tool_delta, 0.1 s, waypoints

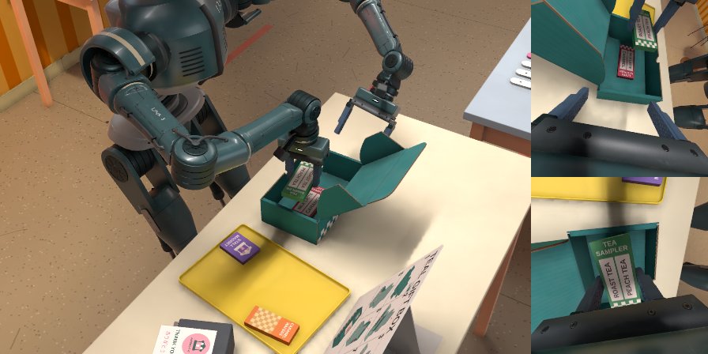R 57 1061 1151, 1 100 0, -91 1 42, 55. L 199 1060 1288, -48 73 -48, -78 -11 61, 104. Base. Camera 1179, -2 68 74, 100 3 0

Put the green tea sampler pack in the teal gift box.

R472491548500499514498 L500500500501500498500 B500500500
